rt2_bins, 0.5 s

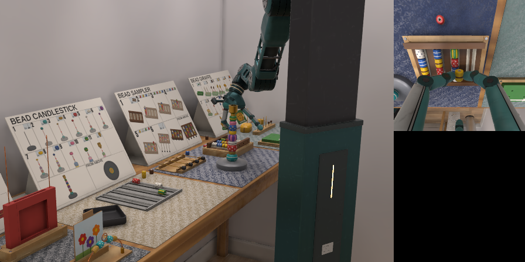R 496 -138 85, -6 -3 -100, -2 -100 3, 83, tips 0 -18 152, 15 9 153, -100 58 134. Base. Camera -1174 1095 560, 83 -52 -23, -53 -85 1

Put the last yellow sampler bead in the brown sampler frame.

0 120 101 119 128 128 128 137 128 128 128 128 128 128 128 128 128 128 128 128
